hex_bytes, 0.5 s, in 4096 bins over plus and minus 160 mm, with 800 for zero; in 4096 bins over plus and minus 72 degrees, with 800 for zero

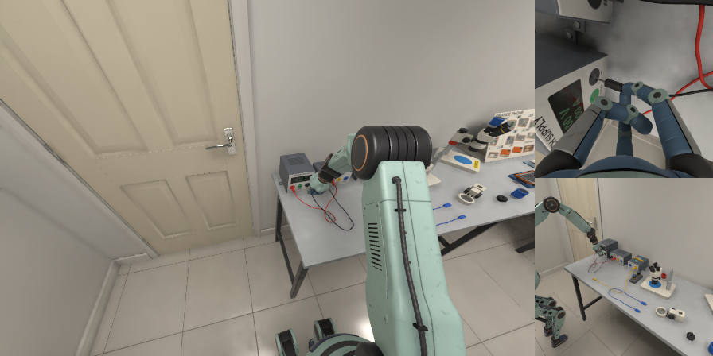R 224 681 598, -13 94 31, -12 29 -95, 11, tips 0 27 97, 7 2 146, -4 5 145. Base. Camera 1498, 0 70 71, 100 0 0

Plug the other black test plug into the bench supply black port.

7FD7AF828800800800F2B800800800800800800800800800800800800
